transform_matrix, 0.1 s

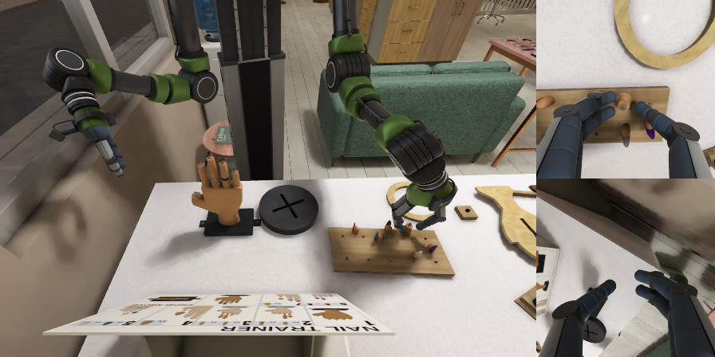R 353 -450 173, 20 7 -98, -92 -33 -21, 25, tips 0 -22 146, 12 21 147, -12 21 147. L 639 230 52, 0 0 -100, 42 91 0, 26, tips 0 22 145, 12 -21 147, -12 -21 147. Camera 920 -194 584, -70 16 -69, 26 97 -3
right matrix: 0.334 -0.922 0.195 0.353 -0.942 -0.327 0.068 -0.450 0.001 -0.206 -0.978 0.173; gripper: 0.025; thumb: 0.000 -0.022 0.146; index: 0.012 0.021 0.147; middle: -0.012 0.021 0.147
left matrix: -0.906 0.424 0.001 0.639 0.424 0.906 0.004 0.230 0.001 0.004 -1.000 0.052; gripper: 0.026; thumb: 0.000 0.022 0.145; index: 0.012 -0.021 0.147; middle: -0.012 -0.021 0.147

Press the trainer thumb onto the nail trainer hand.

right gripper: 0.026
left matrix: -0.905 0.425 0.002 0.639 0.425 0.905 0.004 0.231 0.000 0.005 -1.000 0.044; thumb: 0.000 0.021 0.145; index: 0.012 -0.022 0.146
